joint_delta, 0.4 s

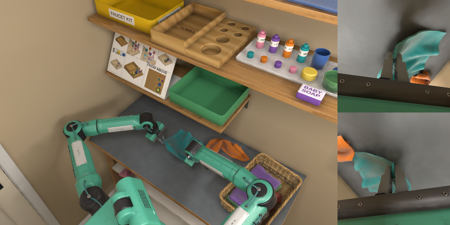R joints 110 12 -105 98 -89 64 -4, 582 82 94, 30 20 -93, -95 2 -30, 7. L joints 103 64 -96 112 -87 72 -45, 587 299 96, 29 -22 -93, 95 -2 31, 5. Torso joints 491. Base. Camera -167 -389 1362, 54 45 -71, 61 -79 -4

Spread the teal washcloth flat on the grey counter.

R542540542571563547513498 L547517535570551581569495 B500500500
